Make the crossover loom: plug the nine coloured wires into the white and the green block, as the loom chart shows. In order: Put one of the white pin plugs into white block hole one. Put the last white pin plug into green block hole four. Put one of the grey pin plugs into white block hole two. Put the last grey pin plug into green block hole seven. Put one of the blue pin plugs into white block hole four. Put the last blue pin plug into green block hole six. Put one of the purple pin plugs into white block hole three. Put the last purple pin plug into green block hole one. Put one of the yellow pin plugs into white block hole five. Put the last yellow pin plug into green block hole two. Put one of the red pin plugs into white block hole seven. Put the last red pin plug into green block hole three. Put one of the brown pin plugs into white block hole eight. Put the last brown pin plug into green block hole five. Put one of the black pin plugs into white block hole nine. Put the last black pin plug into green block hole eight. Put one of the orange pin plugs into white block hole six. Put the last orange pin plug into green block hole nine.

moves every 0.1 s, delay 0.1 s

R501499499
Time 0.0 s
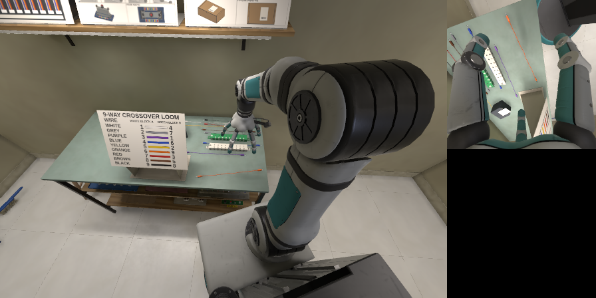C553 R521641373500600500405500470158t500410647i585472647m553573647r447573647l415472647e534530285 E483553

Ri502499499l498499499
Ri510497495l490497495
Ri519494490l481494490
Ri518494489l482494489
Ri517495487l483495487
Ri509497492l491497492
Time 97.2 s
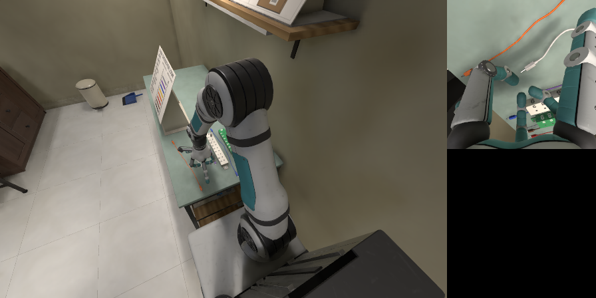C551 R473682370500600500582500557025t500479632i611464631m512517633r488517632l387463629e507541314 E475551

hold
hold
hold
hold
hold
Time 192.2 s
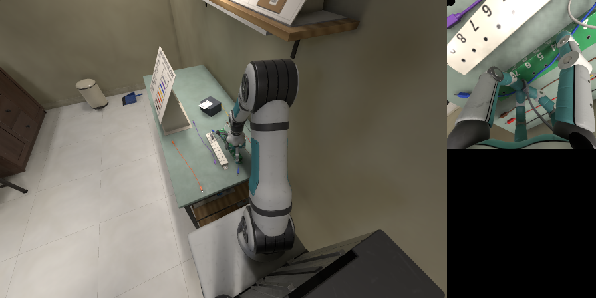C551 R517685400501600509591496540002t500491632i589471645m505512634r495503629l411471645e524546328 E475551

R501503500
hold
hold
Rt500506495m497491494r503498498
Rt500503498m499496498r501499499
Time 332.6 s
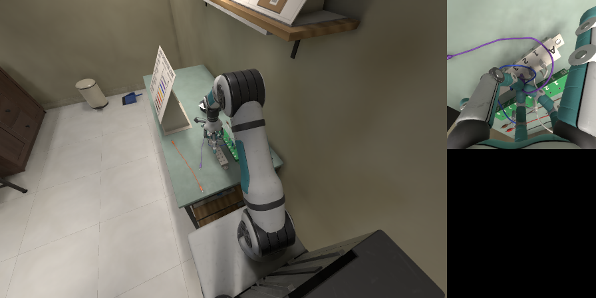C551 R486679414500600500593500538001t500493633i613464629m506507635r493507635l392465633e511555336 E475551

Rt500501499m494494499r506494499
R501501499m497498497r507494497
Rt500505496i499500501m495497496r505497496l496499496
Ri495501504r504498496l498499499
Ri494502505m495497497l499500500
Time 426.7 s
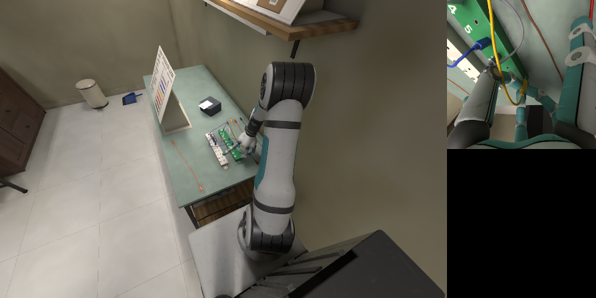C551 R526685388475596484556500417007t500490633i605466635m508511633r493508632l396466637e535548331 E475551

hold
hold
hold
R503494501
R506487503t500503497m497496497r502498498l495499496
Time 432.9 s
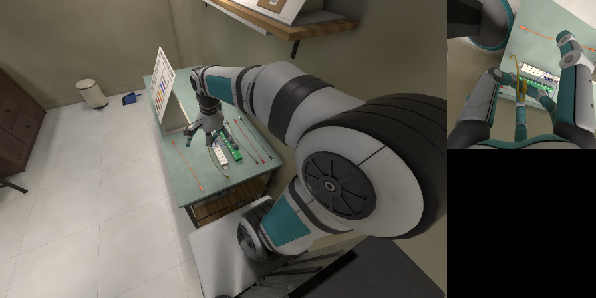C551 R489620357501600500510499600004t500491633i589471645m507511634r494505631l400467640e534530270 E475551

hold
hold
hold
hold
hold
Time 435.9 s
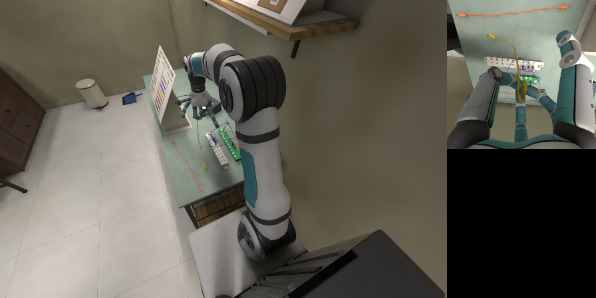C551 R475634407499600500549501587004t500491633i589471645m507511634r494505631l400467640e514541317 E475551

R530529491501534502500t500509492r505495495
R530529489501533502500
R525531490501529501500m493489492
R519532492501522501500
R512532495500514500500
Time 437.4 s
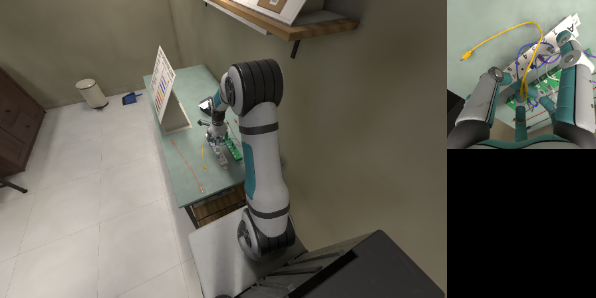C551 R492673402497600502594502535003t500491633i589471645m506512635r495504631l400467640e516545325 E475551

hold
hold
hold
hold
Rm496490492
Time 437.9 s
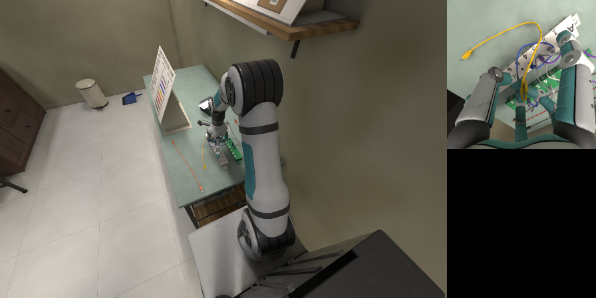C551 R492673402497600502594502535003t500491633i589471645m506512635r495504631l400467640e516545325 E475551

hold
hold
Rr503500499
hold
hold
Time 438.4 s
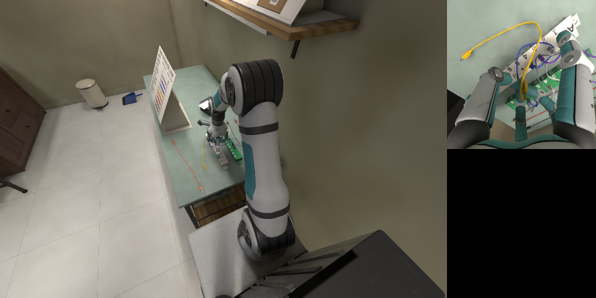C551 R492673402497600502594502535003t500491633i589471645m507512635r495504631l400467640e516545325 E475551

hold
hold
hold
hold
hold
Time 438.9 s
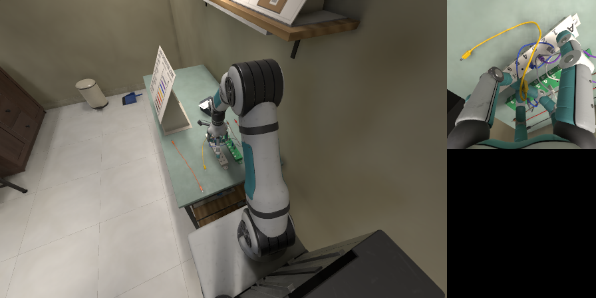C551 R492673402497600502594502535003t500492633i589471645m507512635r495504631l400467640e516545325 E475551

hold
hold
hold
hold
hold
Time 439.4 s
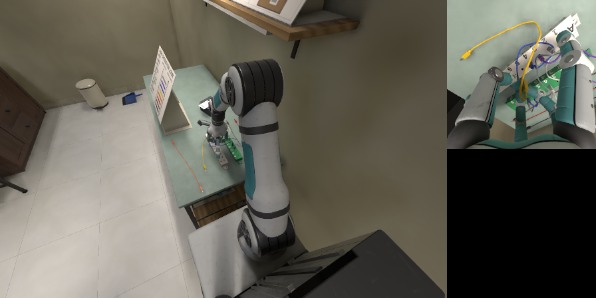C551 R492673402497600502594502535003t500492633i589471645m507512635r495504631l400467640e516545325 E475551

hold
hold
hold
hold
hold
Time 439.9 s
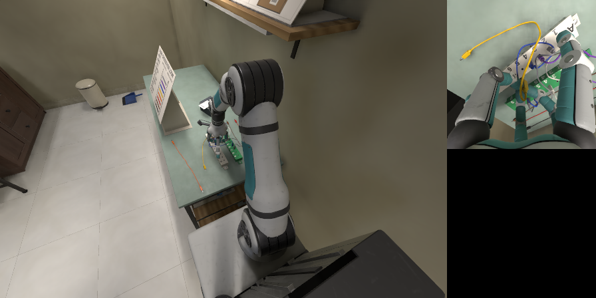C551 R492673402497600502594502535003t500492633i589471645m507512635r495504631l400467640e516545325 E475551

Rt500507494m496489491r502500499
hold
hold
hold
hold
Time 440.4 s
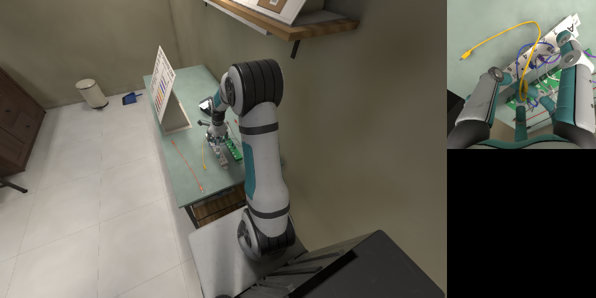C551 R492673402497600502594502535003t500492633i589471645m507511635r495504631l400467640e516545325 E475551

hold
hold
hold
Rm495489491r501500500
hold
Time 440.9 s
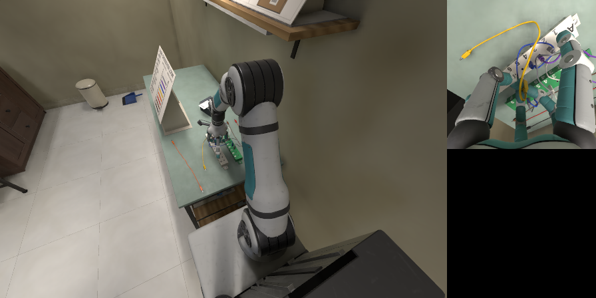C551 R492673402497600502594502535003t500492633i589471645m507511635r495504631l400467640e516545325 E475551

hold
hold
hold
hold
Rm495488491r502500500
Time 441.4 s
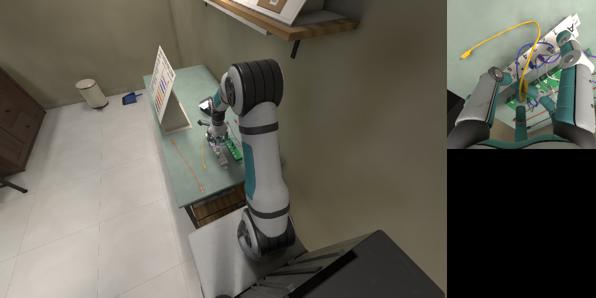C551 R492673402497600502594502535003t500492633i589471645m507511635r495504631l400467640e516545325 E475551

Rm495488490
R501501499t501508493r502499499
R500507499t501508493
R500512499t501508493
R500512499t501508493
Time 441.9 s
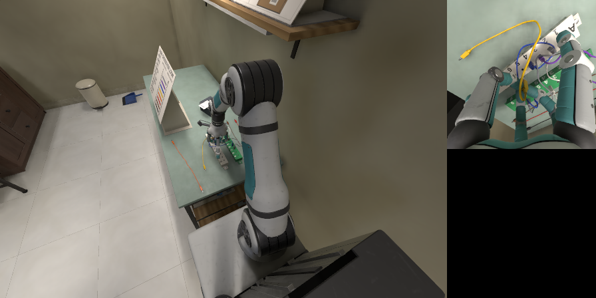C551 R492675402497600502594502535003t500492633i589471645m507511635r495504631l400467640e515546327 E475551

R500510499m494490492r504497495
R500505499
Rt500508494r504497496
Rt500507494m495491493r503498497
hold
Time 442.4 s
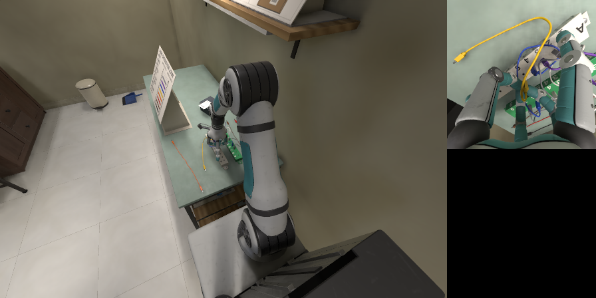C551 R492679401497600502594502535003t500492633i589471645m507512635r495504631l400467640e515547328 E475551

hold
hold
hold
hold
hold
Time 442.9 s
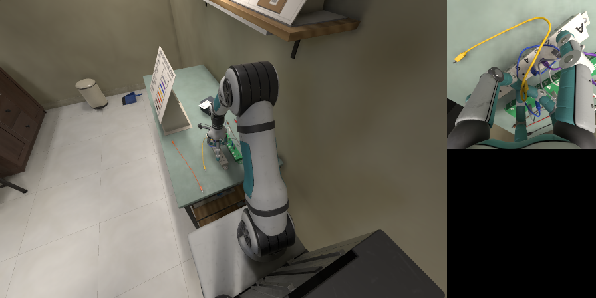C551 R492679402497600502594502535003t500492633i589471645m507512635r495504631l400467640e515547328 E475551

hold
hold
hold
hold
hold
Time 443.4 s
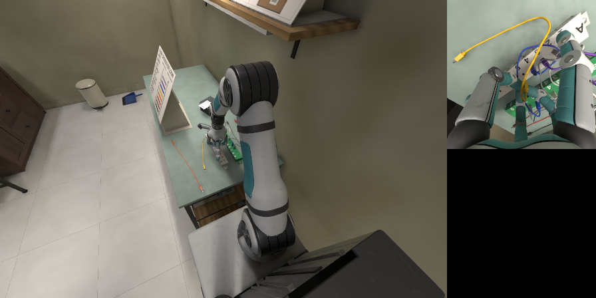C551 R492679402497600502594502535003t500492633i589471645m507512635r495504631l400467640e515547328 E475551

hold
hold
hold
R499503500502501498500
R497507500504501497500
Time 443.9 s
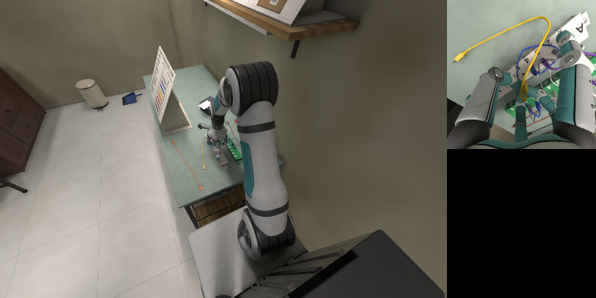C551 R492679402497600503594501535003t500492633i589471645m507512635r495504631l400467640e514548328 E475551

R498506499
R502504499
R504504499
R503504499
R502503499
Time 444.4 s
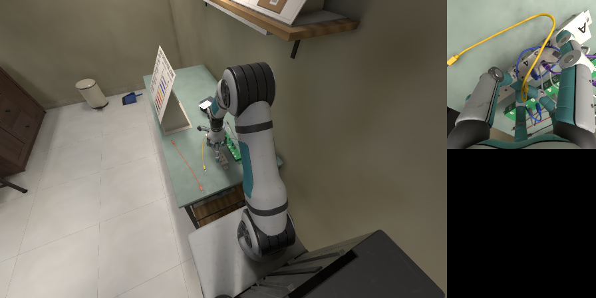C551 R491683402500600506594498534003t500492633i589471645m507512635r495504631l400467640e514548329 E475551

R501503499
R501505499m494490492r504497497
R501506499t500508494m494489492
R501505499t500509493m494488491r505496496
hold
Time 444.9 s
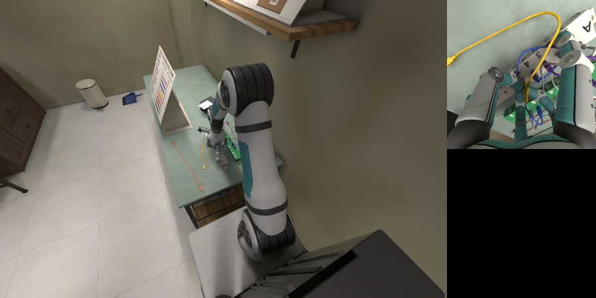C551 R492685402500600506594498534002t500492632i589471645m506512634r495503630l400467640e513549330 E475551

hold
R501503499
R501504499
R501504499
hold
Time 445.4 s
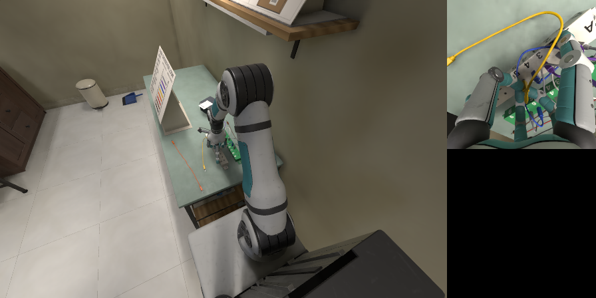C551 R491685402500600506594498534002t500492632i589471645m505513634r494503630l400467640e513549331 E475551

R502504499
hold
Rm495488491
Rt500505496i505499498m497491493r503500498l497499498
Rt500497499i513496492m501496497r499506501l494498495
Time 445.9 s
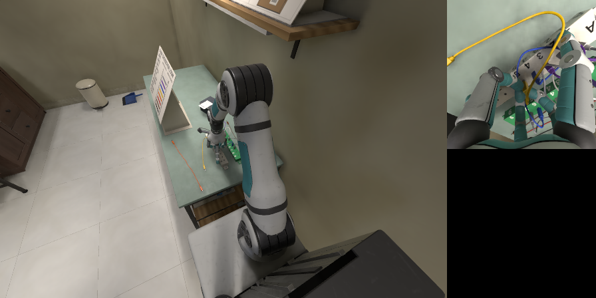C551 R491685402500600506594498534002t500492631i589471645m504513634r495502630l400467640e513550331 E475551

Rt500492501i517495489m504501498r496511502l489497491
Rt500491502i516495489m505502499r495511503l491497492
Rt500492502i513496490m506503500l491497492
Rt500497501m503501501l493498494
Rl496499496
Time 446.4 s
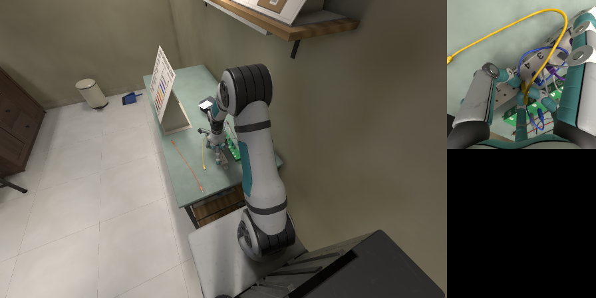C551 R492686401500600506594498534018t500482633i611464631m510514632r490513632l391464633e513550331 E475551

R500498500t500501500l497499497
R500492501499500500500
R501485503497500500500l499500499
R501482503496500500500
R500484503496500500500
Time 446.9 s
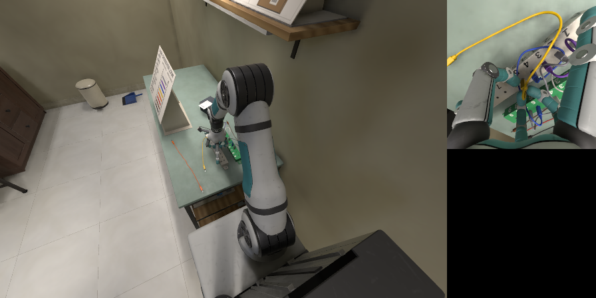C551 R492682402500600503594499534018t500483633i613463629m510514633r490514633l387463629e514549330 E475551

R500490502
hold
hold
Rt500502500m499499500r501499500
Rt500505500m497496500r503496500
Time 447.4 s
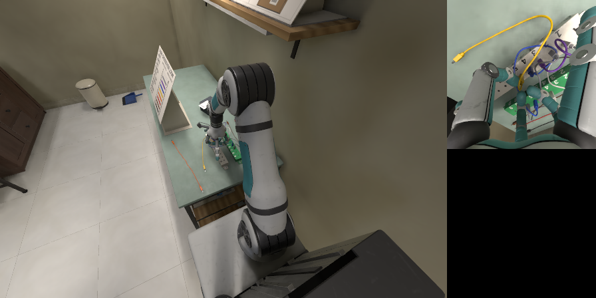C551 R491679403500600500594500534018t500483633i613463629m510514633r490514633l387464629e514549330 E475551

R501499499t500505500
Rt500505500m497496500r503496500
Rt500505500m497496500r503496500
Rt500505500m497496500r503496500
Rt500505500m496496500r504495500
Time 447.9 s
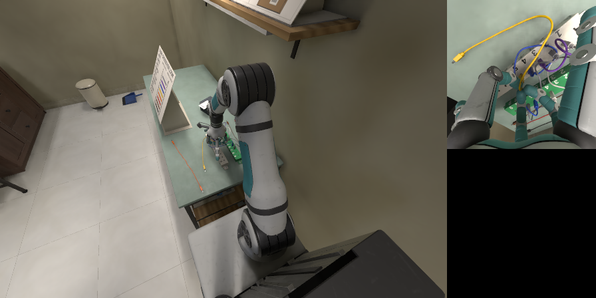C551 R491679403500600500594500534003t500491633i613463629m507508634r493508634l387464629e514549330 E475551

Rt500505500m495495501r505495501
Rt500506499m494495500r506494500
Rt500503499m494494499r503498498
Rt500503497m497497497r504497497
Rt500505495i497501503m496496496r505495496l504501503
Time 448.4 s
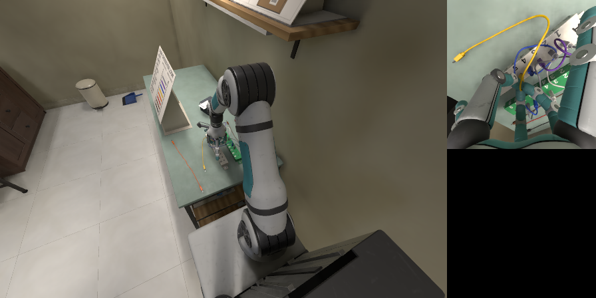C551 R491678403500600500594500534000t500493635i613463629m505504636r494506636l387464629e514549330 E475551

Rt500505496i494502505l505502505
Ri494502505m496497497l505501504
Ri494502505l505502504
Ri495502504l505501504
Ri496501503l505501504
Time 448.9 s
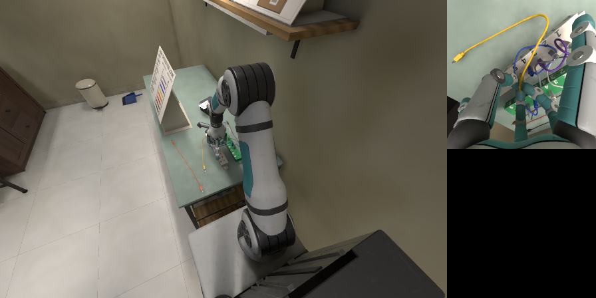C551 R491678403500600500594500534000t500493635i605466636m505504636r494505636l394466635e514549330 E475551

R501501499t500506495m495496496r506495495l503501502
R501503499t500512490m492491491r509490490l502501502
R501506499t500518483i496501502m488486485r513485484l503501502
R501508499t500521479i494502504m486483481r515482480l505502503
R501510499i494502504
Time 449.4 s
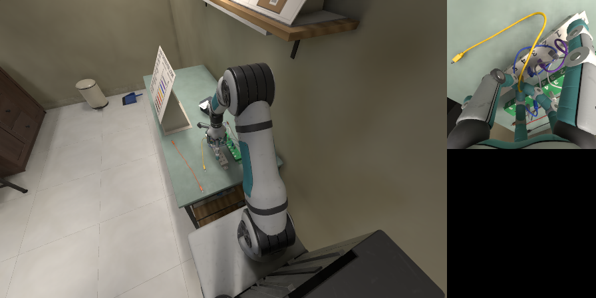C551 R491679404500600500594500534000t500495633i600467639m505504635r494504635l400468639e514549331 E475551

R501511498i494502504r515484481l506502504
R501512498i493502504l507502504
Ri494502503
hold
Ri497501501l503501501
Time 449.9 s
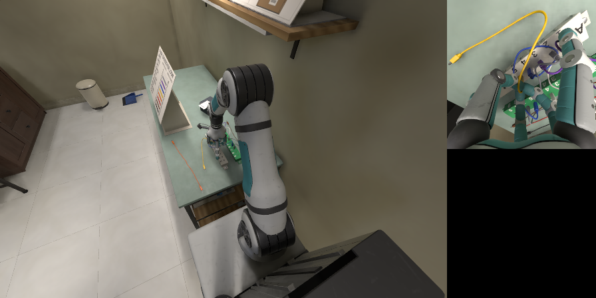C551 R491681404500600501594500534000t500495633i590471644m505504635r494504635l410471645e513550332 E475551

Ri498501501
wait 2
R501507499t500517484i501500499m488486485r513486485l499500500
R501505499t500502498i510497495m499501499r502501499l490497495
R501502499t500474511i516495490m513521509r488521509l487496492
R501499499t500466513i521493486m518528512r483528512l484495489
R501498499t500462513m521531510r480531510l486495489
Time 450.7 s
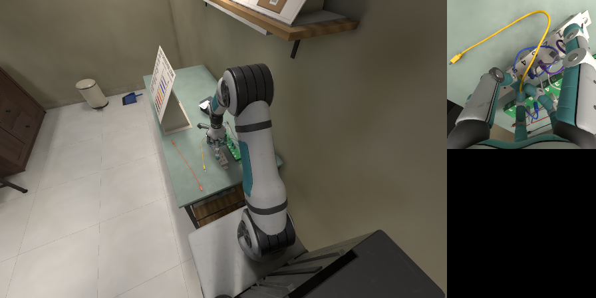C551 R491680403500600500594500534033t500475642i605466636m514519642r486519643l398467638e514550331 E475551

R501496499m513518504r488518504l489496491
R501495499t500492501m506508501r494508501l494498495
R501496499
R501496499i502499498
R501496499
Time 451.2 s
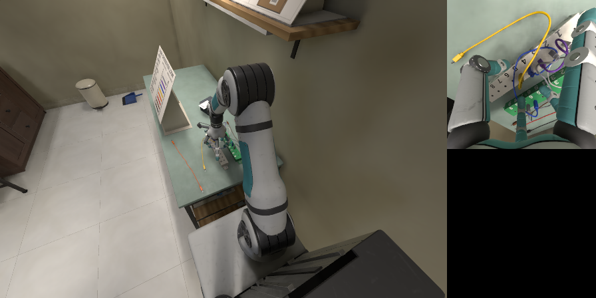C551 R491679403500600500594500534073t500455647i611464631m526536647r474536647l387463629e514549330 E475551

R501496499
R501496500
R501496500
R501496499
R501494497498500499500
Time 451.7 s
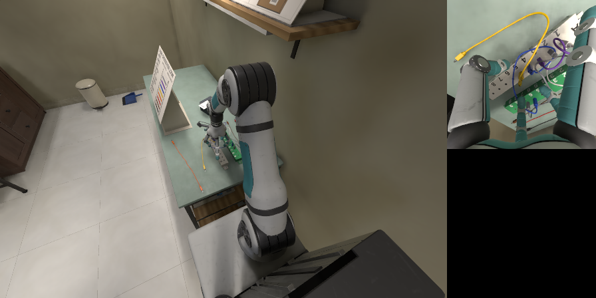C551 R492677403500600500594500534073t500455646i613463629m526536647r474536647l387463629e514548329 E475551

R502492495495500498500
R503490494492500497500
R504488492490500496500
R504487490489500496500
R504487490488500496500
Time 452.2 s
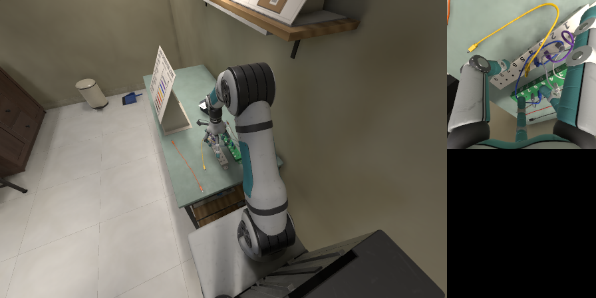C551 R493671399506599485594500534074t500455646i613463629m526537647r474537647l387463629e514549330 E475551

R504486491489500496500
R503484493491500497500
R502479496
R502474498498500499500
R501471499
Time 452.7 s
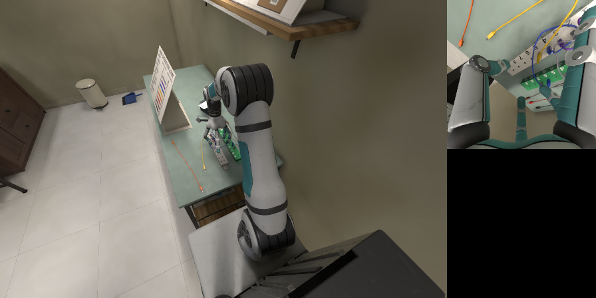C551 R494661395510595472594500535074t500455646i613463629m526537647r473536647l387463629e514549329 E475551

R501472500
R501476499
R501480499
R501488500
hold
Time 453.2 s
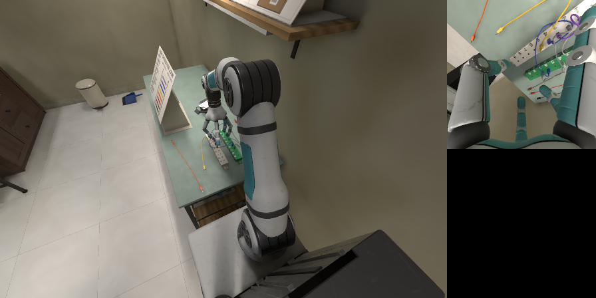C551 R494649396511595472594500535074t500455646i613463629m526537647r473536647l387463629e515545325 E475551

hold
hold
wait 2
R495507490503500501500t500501500m499498499r502498498
R489516480506500503500t500505496m497496495r504495494
R482524469508500504500t500508491m495493491r505493490
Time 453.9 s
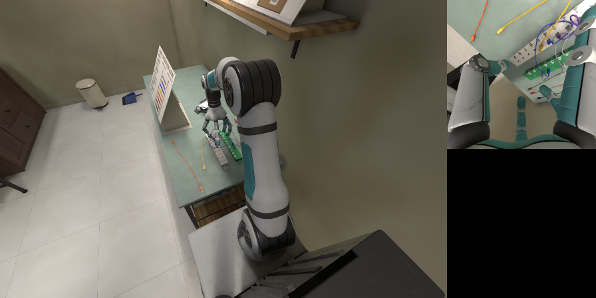C551 R492652393510596475594500534071t500456646i613463629m526536646r475535646l387463629e515543322 E475551

R478531462510500504500t500510488m494492488r506492488
R476534458512500504500t500510491m494492491r506492492
R476535458512500505500t500510495m494492495r506492496
R479534463510500505500m494492498r506492499
R484532471508500504500m497495499r503495499
